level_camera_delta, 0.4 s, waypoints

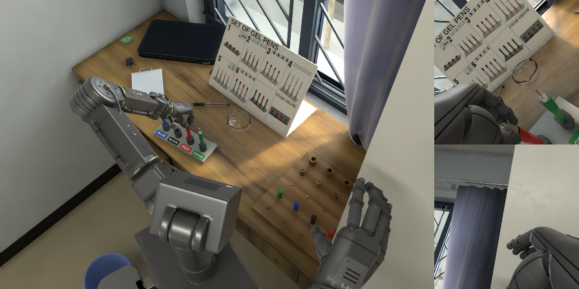R 123 525 248, 10 42 90, 57 -76 30, 81, tips 13 -10 103, 18 89 104, 3 90 105, -11 90 102, -24 88 86. L -203 1155 903, -1 100 0, -70 0 -71, 7, tips 13 -29 105, 20 -49 106, 6 -50 105, -9 -34 52, -18 -33 47. Base. Camera 2165, -7 82 57, 100 8 0

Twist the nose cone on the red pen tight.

R501500501500500500500t500500500 L499500501500603499493t501495499i499503499m500502500r500500500l500500500 B500500500
